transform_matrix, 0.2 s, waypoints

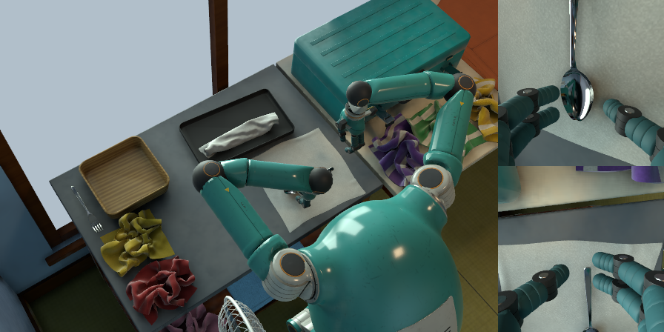R 405 -216 882, -3 1 -100, -100 2 3, 22, tips 0 -20 146, 12 19 147, -12 19 147. L 381 -11 815, 43 -5 -90, -89 10 -44, 41, tips 0 30 145, 12 -28 147, -12 -28 147. Base. Camera -315 635 2466, 43 -29 -85, -53 -85 2
right matrix: -0.016 -0.999 -0.029 0.405 -1.000 0.016 0.005 -0.216 -0.005 0.029 -1.000 0.882; gripper: 0.022; thumb: 0.000 -0.020 0.146; index: 0.012 0.019 0.147; middle: -0.012 0.019 0.147
left matrix: -0.112 -0.894 0.434 0.381 -0.994 0.102 -0.047 -0.011 -0.002 -0.436 -0.900 0.815; gripper: 0.041; thumb: 0.000 0.030 0.145; index: 0.012 -0.028 0.147; middle: -0.012 -0.028 0.147
base: 0.000 0.000 0.000

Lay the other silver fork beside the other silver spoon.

left matrix: -0.113 -0.894 0.434 0.381 -0.994 0.102 -0.047 -0.011 -0.002 -0.436 -0.900 0.819; gripper: 0.045; thumb: 0.000 0.031 0.145; index: 0.012 -0.030 0.147; middle: -0.012 -0.030 0.147
